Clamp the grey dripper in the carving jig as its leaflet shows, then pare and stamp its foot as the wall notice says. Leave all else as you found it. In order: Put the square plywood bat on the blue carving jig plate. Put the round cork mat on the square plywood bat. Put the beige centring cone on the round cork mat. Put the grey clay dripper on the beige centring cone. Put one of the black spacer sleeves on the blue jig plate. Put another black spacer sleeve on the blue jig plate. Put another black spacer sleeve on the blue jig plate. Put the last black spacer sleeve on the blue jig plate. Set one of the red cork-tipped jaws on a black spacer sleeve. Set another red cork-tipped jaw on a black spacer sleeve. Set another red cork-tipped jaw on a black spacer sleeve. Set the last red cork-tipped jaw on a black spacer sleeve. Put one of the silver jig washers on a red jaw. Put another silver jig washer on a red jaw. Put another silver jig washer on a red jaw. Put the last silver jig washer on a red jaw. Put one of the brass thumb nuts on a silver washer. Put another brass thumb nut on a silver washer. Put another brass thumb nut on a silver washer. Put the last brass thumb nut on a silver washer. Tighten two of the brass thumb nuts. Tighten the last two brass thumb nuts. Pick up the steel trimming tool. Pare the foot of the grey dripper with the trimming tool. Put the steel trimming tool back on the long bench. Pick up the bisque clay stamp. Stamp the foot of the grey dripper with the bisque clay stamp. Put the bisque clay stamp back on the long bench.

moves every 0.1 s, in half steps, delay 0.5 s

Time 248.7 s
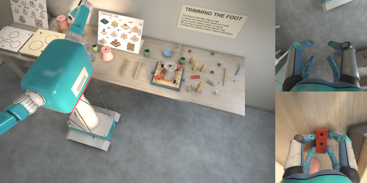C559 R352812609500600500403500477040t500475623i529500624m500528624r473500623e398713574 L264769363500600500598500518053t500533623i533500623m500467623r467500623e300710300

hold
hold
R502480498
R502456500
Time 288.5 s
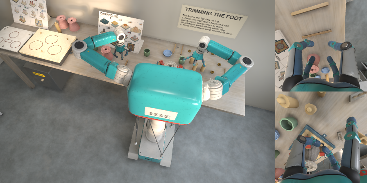C559 R605774483494600497465495406010t500489611i582500619m500512610r413500616e665729444 L468769496500600500525500403053t500533623i533500623m500467623r467500623e408711455

R498528500
R500508498
hold
hold
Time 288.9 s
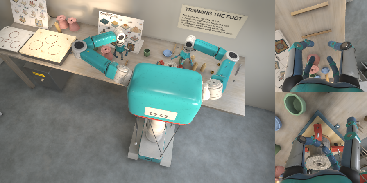C559 R589781489493600496467493406010t500489611i582500619m500512610r413500616e654733452 L468769496500600500525500403053t500533623i533500623m500467623r467500623e408711455

R502508502
R501520504
R500520502
R498512498
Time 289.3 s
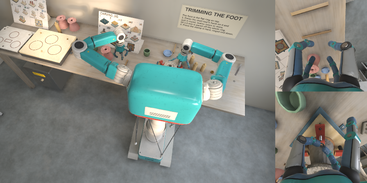C559 R587788489492600496467493406010t500489611i582500619m500512610r413500616e652737453 L468769496500600500525500403053t500533623i533500623m500467623r467500623e408711455

R498510498
R498512498
R498518498
R498520498
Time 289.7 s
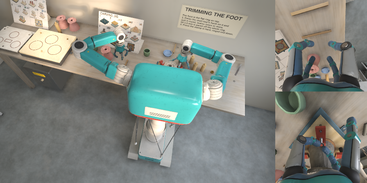C559 R587792490492600496467493406010t500489611i582500619m500512610r413500616e652739452 L468769496500600500525500403053t500533623i533500623m500467623r467500623e408711455

R500512498
hold
hold
hold
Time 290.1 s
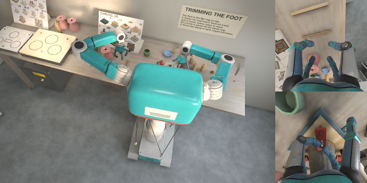C559 R587795490492600496467493406010t500489611i582500619m500512610r413500616e652741452 L468769496500600500525500403053t500533623i533500623m500467623r467500623e408711455

Rt500502499m500497499
Rt500500499m500499500
Rt500498500m500502500
Rt500497500m500503500
Rt500495501i501500499m500505500r499500500
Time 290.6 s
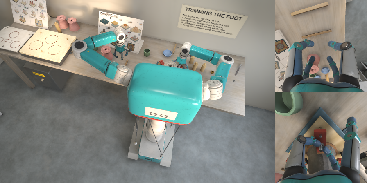C559 R587797490492600496467493406010t500489611i582500619m500512610r413500616e652742452 L468769496500600500525500403053t500533623i533500623m500467623r467500623e408711455

Rt500495500i507500495r495500496
Ri509500494r493500495
Rt500498500i510500493
Ri509500493r494500495
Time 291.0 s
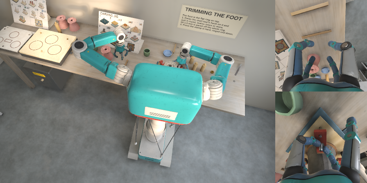C559 R587797490492600496467493406011t500488610i582500619m500513611r413500616e652742452 L468769496500600500525500403053t500533623i533500623m500467623r467500623e408711455

Rr496500496
Rm500501500r497500497
Ri503500497
Ri503500497
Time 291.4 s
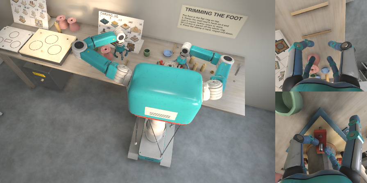C559 R587797490492600496467493406021t500483611i589500615m500517611r409500613e652742452 L468769496500600500525500403053t500533623i533500623m500467623r467500623e408711455

R500484500t500498500i503500497m500503500
R502462500
R505430503t500498500
R509402504
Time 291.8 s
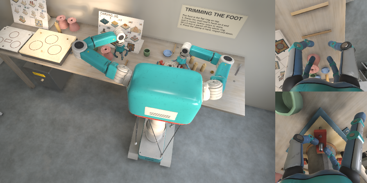C559 R587797490492600496467493406022t500482611i594500611m500518611r405500609e652742452 L468769496500600500525500403053t500533623i533500623m500467623r467500623e408711455

R535402497500508498500
R578430485498520498500
R611462473498530498500
R622484470499534496500e585478423
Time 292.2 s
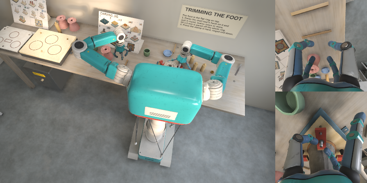C559 R587789490492600496467494406026t500480611i593500611m500520611r404500609e652738452 L468769496500600500525500403053t500533623i533500623m500467623r467500623e408711455

R624494470499534496500e575478419
R624498470497534495500
R624500470498536498500
R624498472498536498500
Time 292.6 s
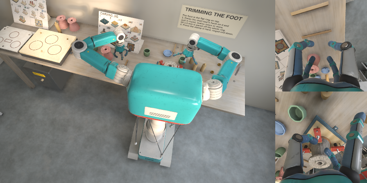C559 R602774488493600497455494411027t500480611i593500611m500520611r404500608e663729445 L468769496500600500525500403053t500533623i533500623m500467623r467500623e408711455

R624498472499536496500
R624498472499534496500
R626498470501534496500
R626496470501536496500
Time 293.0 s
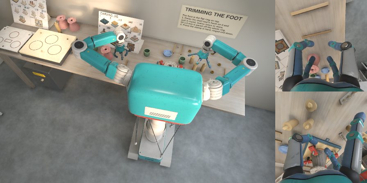C559 R626774482495600497436494424027t500480611i593500611m500520611r404500608e675726432 L468769496500600500525500403053t500533623i533500623m500467623r467500623e408710455

R624496470501536496500
R624498472501534496500
R626500472501534496500
R624502472500534498500e502482468
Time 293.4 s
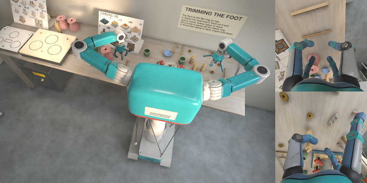C559 R656774476496600498416496446027t500480611i593500611m500520611r404500608e686721409 L468769496500600500525500403053t500533623i533500623m500467623r467500623e408710455

R613518474500532498500
R596544481501528496500
R568570485500520498500
R536584491500510498500
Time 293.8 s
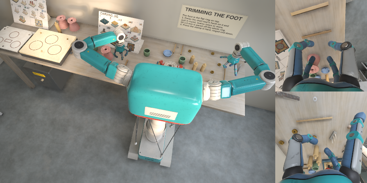C559 R683774470498600499405498470027t500480611i593500611m500520611r404500608e688716397 L468769496500600500525500403053t500533623i533500623m500467623r467500623e408710455

R515588495500504498500
R504590499
R500582498
R498566500
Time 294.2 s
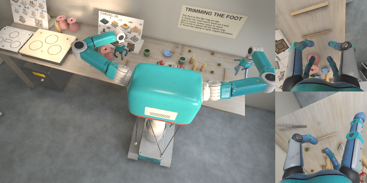C559 R704783465499600500401499489027t500480611i593500611m500520611r404500608e689718395 L468769496500600500525500403053t500533623i533500623m500467623r467500623e408711455

R498542500
R498518500
hold
hold
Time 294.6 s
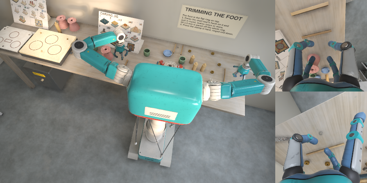C559 R706803465500600500400500491027t500480611i593500611m500520611r404500608e688727398 L468769496500600500525500403053t500533623i533500623m500467623r467500623e408711455

R500514498
R502530498
R502536500
R502528500
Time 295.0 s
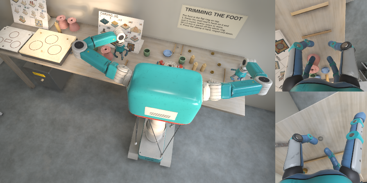C559 R706809465500600500400500491027t500480611i593500611m500520611r404500608e688730399 L468769496500600500525500403053t500533623i533500623m500467623r467500623e408711455

R498516500
R500504498
Ri502500498
Rm500500501
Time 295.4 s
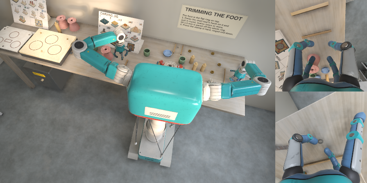C559 R706814465500600500400500491027t500480611i593500611m500520611r404500608e688733400 L468769496500600500525500403053t500533623i533500623m500467623r467500623e408711455

Rt500504501i503500497m500497501
Rm500496501
Rt500504500
Rt500504500m500495500
Rt500504500m500495500
hold
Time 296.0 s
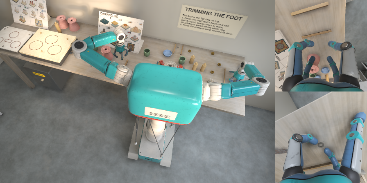C559 R706816465500600500400500491027t500480611i594500611m500520610r404500608e687734400 L468769496500600500525500403053t500533623i533500623m500467623r467500623e408711455

Rt500504500m500496500
Rt500504500m500496500
Rt500504500m500496500
Rt500499500i503500498m500499500
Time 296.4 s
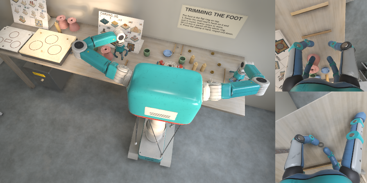C559 R706816465500600500400500491018t500485611i594500611m500516611r404500608e687734400 L468769496500600500525500403053t500533623i533500623m500467623r467500623e408711455

Rt500502498i501500499m500496497r502500502
Ri498500501m500495496r504500504
Rt500503498i495500504m500495497r505500504
Ri495500504r505500504
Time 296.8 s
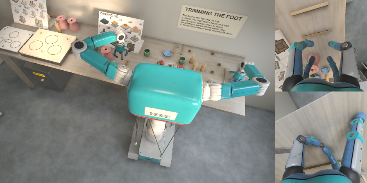C559 R706816465500600500400500491010t500489611i594500611m500513611r404500608e687734400 L468769496500600500525500403053t500533623i533500623m500467623r467500623e408711455

Ri495500504r505500504
Ri495500504r505500504
hold
R500500498
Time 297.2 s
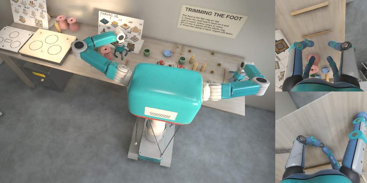C559 R706816465500600500400500491010t500489611i594500611m500512610r406500610e687734400 L468769496500600500525500403053t500533623i533500623m500467623r467500623e408711455

R500492498
R500480498i495500504r505500504
R500458500i495500504r505500504e503472495
R500436500i495500503
R498408500i498500502r501500501
R498388498
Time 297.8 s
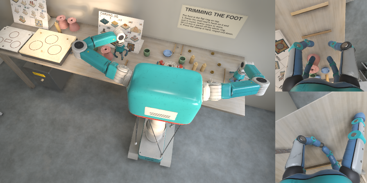C559 R706815465500600500400500491010t500489611i591500613m500512611r409500613e688734400 L468769496500600500525500403053t500533623i533500623m500467623r467500623e408711455

R490376498i498500501
R476380497500502502500
R442402494500506502500
R410428492502510500500i498500501
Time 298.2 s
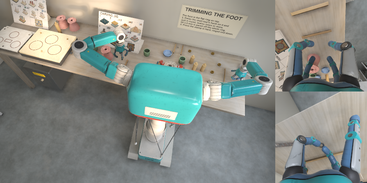C559 R706806465500600500400500491010t500489611i586500617m500512611r414500617e688729399 L468769496500600500525500403053t500533623i533500623m500467623r467500623e408710455

R385460491502512502500i497500501
R375484491502512502500
R373496491502512502500i497500501
R371498490502512502500e499498514
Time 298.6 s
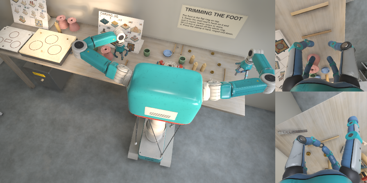C559 R700779464500600500400500493010t500489611i583500618m500512611r414500617e689716393 L468769496500600500525500403053t500533623i533500623m500467623r467500623e408710455

R371498490503512505500
R373498491503512505500
R373500491502512502500
R373498491502512502500
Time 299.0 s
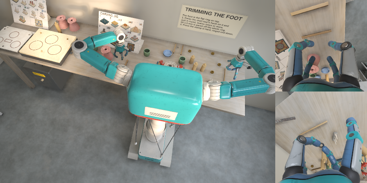C559 R675774463500600502400500502010t500489611i580500619m500512611r414500617e688712391 L468769496500600500525500403053t500533623i533500623m500467623r467500623e408710455

R373498491502512502500
R373498491502514502500
R373498491501514504500e463530605
R375496491501512504500
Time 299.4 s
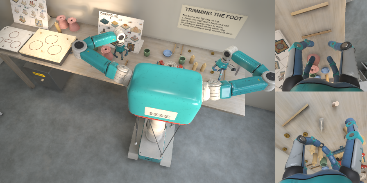C559 R647774461498600504401498510010t500489611i579500620m500512611r414500617e688715399 L468769496500600500525500403053t500533623i533500623m500467623r467500623e408710455

R375496491502512502500
R375498491502514502500
R377504492502514502500
R383512493502512502500
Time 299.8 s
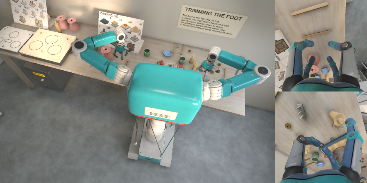C559 R620774460497600505402497519010t500489611i579500620m500512611r414500617e683723419 L468769496500600500525500403053t500533623i533500623m500467623r467500623e408711455

R404534493502508502500
R430554494502506502500
R460558494
R484550497500502502500
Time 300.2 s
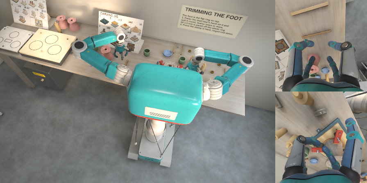C559 R593774458497600507404495528010t500489611i579500620m500512611r414500617e666728443 L468769496500600500525500403053t500533623i533500623m500467623r467500623e408711455

R498528498
R500508498
hold
hold
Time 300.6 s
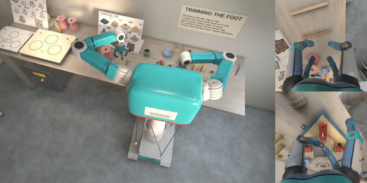C559 R577785457497600508406494533010t500489611i579500620m500512611r414500617e651737453 L468769496500600500525500403053t500533623i533500623m500467623r467500623e408711455

R500508500
R502518500
R500516502
R498510502
R498510502
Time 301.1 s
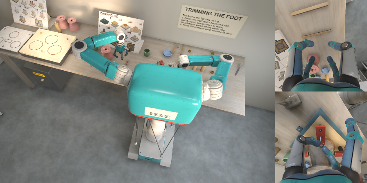C559 R576789457496600507406494533010t500489611i579500620m500512611r414500617e651739453 L468769496500600500525500403053t500533623i533500623m500467623r467500623e408711455

R500514500
R500518498
R500520498
R500512498
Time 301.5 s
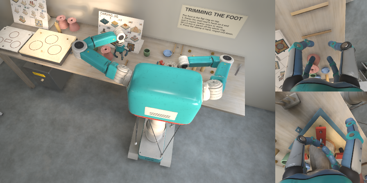C559 R577792458496600507406494533010t500489611i579500620m500512611r414500617e651742452 L468769496500600500525500403053t500533623i533500623m500467623r467500623e408711455

hold
hold
Rt500502499m500496498
Rt500501499m500499499
